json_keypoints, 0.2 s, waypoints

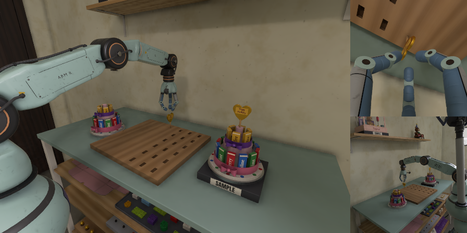R 695 -15 996, 2 0 -100, 5 100 0, 26, tips 0 -21 147, 18 11 146, -18 11 147. Base. Camera -73 -555 1286, 79 51 -34, 55 -84 0
{"arm": {"points": [692.0, -14.8, 1116.4, 693.7, -37.7, 996.4, 696.2, 8.3, 996.5], "thumb": [0.0, -20.9, 146.7], "index": [18.4, 10.6, 146.1], "middle": [-18.0, 10.7, 146.9]}, "base": [0.0, 0.0, 0.000]}

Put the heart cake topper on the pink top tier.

{"arm": {"points": [694.6, -15.4, 1104.5, 694.2, -38.8, 984.5, 696.3, 7.7, 984.4], "index": [18.5, 10.5, 146.1], "middle": [-18.5, 10.3, 146.1]}}
